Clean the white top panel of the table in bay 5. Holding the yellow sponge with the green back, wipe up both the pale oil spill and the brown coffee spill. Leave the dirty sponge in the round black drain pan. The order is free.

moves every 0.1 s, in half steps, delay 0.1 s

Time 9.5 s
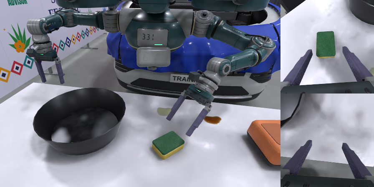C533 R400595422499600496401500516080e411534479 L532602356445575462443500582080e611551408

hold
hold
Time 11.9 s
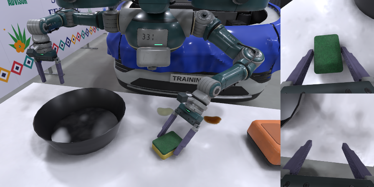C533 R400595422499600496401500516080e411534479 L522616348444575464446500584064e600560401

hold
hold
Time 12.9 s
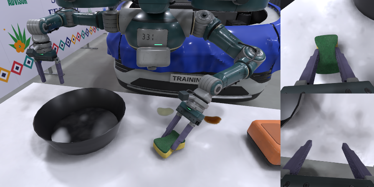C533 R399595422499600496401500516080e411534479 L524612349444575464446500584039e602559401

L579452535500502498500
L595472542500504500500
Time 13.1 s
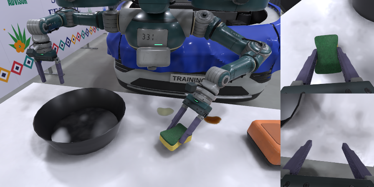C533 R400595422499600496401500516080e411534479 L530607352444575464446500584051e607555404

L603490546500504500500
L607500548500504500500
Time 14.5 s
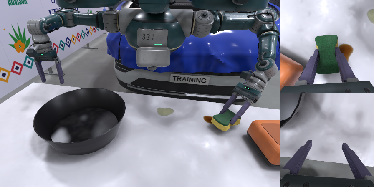C533 R400595422499600496401500516080e411534479 L581610375443575467450501587039e626532438

hold
hold
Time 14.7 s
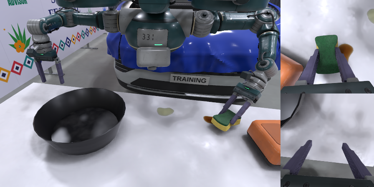C533 R400595422499600496401500516080e411534479 L581610375443575467450501587039e626532438

Le502508504
hold
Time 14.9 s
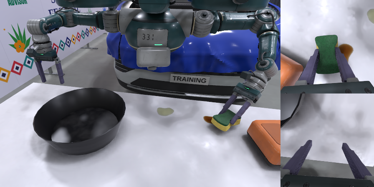C533 R400595422499600496401500516080e411534479 L581610375443575467450501587039e626532438

Le502512508
L500508502
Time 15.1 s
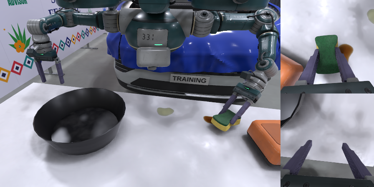C533 R400595422499600496401500516080e411535479 L581610375443575467450500587039e626533439

L498520504500502500500
L496530508
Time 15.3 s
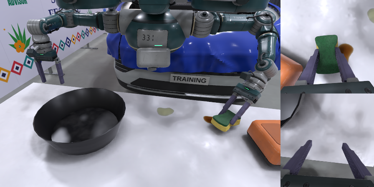C533 R400595422499600496401500516080e411535479 L581611375443575467450501587039e626534439

L494530512
L488520524
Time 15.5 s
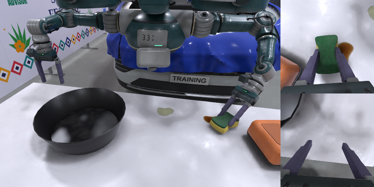C533 R400595422499600496401500516080e411535479 L581614376442575467451500587039e626535438

L479510540
L471506557502500500500
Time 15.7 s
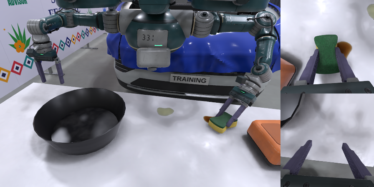C533 R400595422499600496401500516080e411535479 L580615378442575467451501587040e626535438

L465504565e501488530
L463504567e499488528
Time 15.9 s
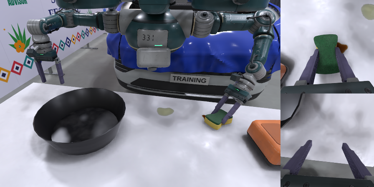C533 R400595422499600496401500516080e411535479 L576616385443575467451501587040e626533442

L465502561e500486524
L477502540
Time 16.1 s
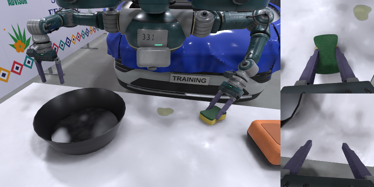C533 R400595422499600496401500516080e411535479 L573616390443575467451501587040e626532444

L496502500
L513502466
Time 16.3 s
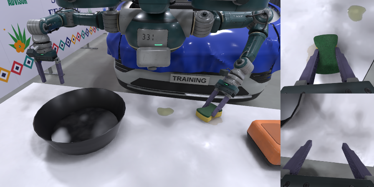C533 R400595423499600496401500516080e411535479 L572616392443575467451500587040e626531445

L523502444
L527502436
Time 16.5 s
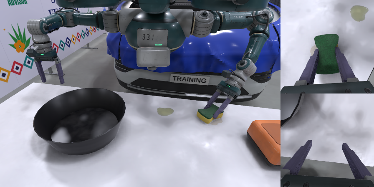C533 R400595423499600496401500516080e411535479 L573616389442575468451500587040e626532444

L527502440
L517502462
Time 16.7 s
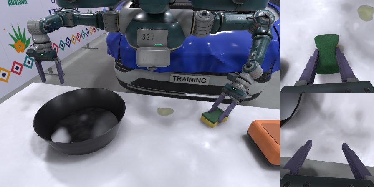C533 R400595423499600496401500516080e411535479 L576616381442575468451499587040e626535440

L498500502
L481500538
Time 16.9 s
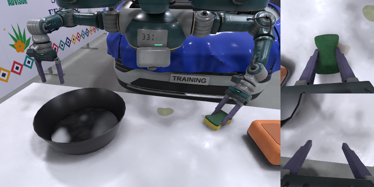C533 R400595422499600496401500516080e411535479 L576616380442575468451500587040e626535439

L471502557
L467500565
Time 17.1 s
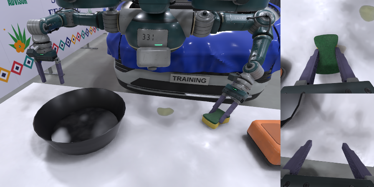C533 R400595422499600496401500516080e411535479 L575616384442575467451500587040e626534441

L465494565502504500500
L455482559502510500500
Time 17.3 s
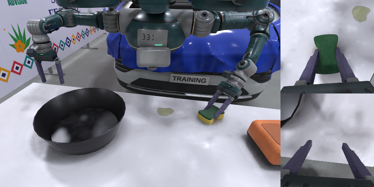C533 R400595422499600496401500516080e411535479 L571616390443575467451501587040e626532443

L439462545500518500500
L435454533500528502500
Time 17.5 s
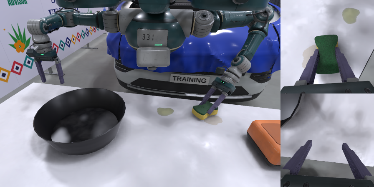C533 R400595423499600496401500516080e411535479 L565612397441575471456500590039e625527444

L446468525500534502500
L456486521500540500500
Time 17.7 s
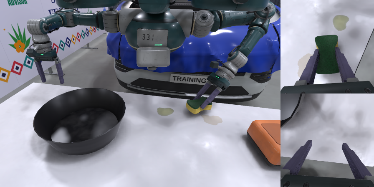C533 R400595422499600496401500516080e411535479 L559608400438575478467500594039e625526443

L458496523500540500500
L456500523500540500500
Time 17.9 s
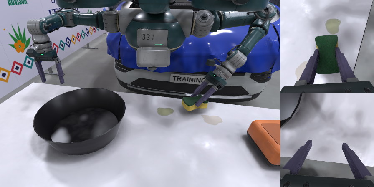C533 R400595423499600496401500516080e411535479 L556608401436575485477500597039e625527442

L454500525502540502500
L456500525502540502500
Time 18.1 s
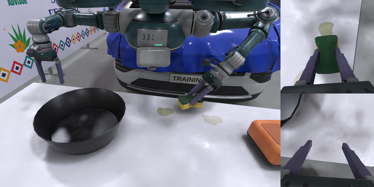C533 R400595423499600496401500516080e411535479 L550608405434575497495500600039e625532436

L458500523500540502500
L458502523500540500500
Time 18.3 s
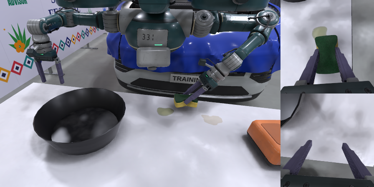C533 R400595422499600496401500516080e411535479 L546608407434575506509500600039e625536432

L452504525500538500500
L444506527500532500500
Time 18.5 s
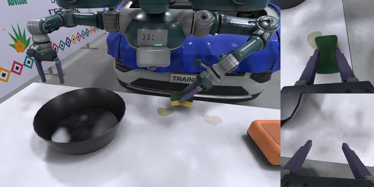C533 R400595423499600496401500516080e411535479 L543608409435575513519500598039e624538429

L441510529500526500500
L452508523500518500500
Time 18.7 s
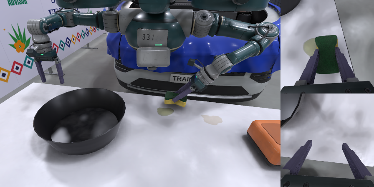C533 R400595422499600496401500516080e411535479 L537609411437575520530500595039e622543424

L474504514
hold
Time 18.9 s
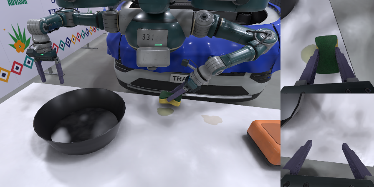C533 R400595422499600496401500516080e411535479 L532610414438575524535500594039e619548418

hold
hold
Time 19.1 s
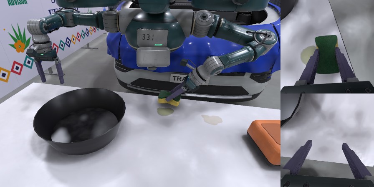C533 R400595422499600496401500516080e411535479 L532610414438575524535500594039e619548418

hold
hold
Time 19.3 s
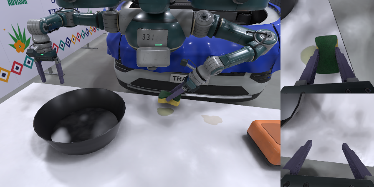C533 R400595422499600496401500516080e411535479 L532610414438575524535500594039e619548418

hold
hold
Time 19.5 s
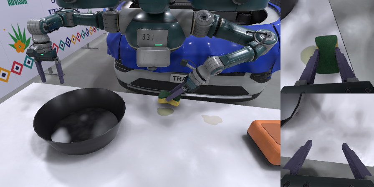C533 R400595422499600496401500516080e411535479 L532610414438575523535500594039e619548418

hold
L498516494
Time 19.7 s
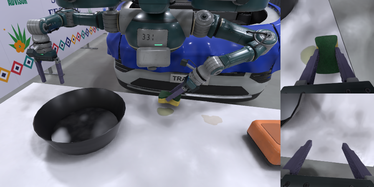C533 R400595422499600496401500516080e411535479 L532610414438575523535500594039e619548418

L496530490e490510486
L494534486
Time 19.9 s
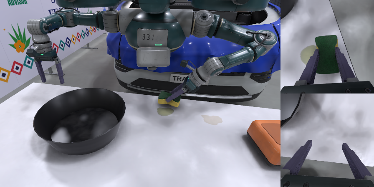C533 R400595423499600496401500516080e411535479 L532613413438575524535499594039e618549417

L492526482
L489514470
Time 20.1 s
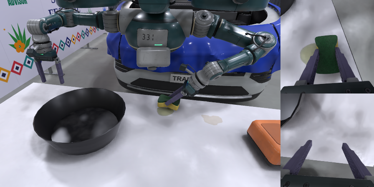C533 R400595422499600496401500516080e411535479 L531615412438575524535500594039e617550416

L485506456498500500500
L481504446
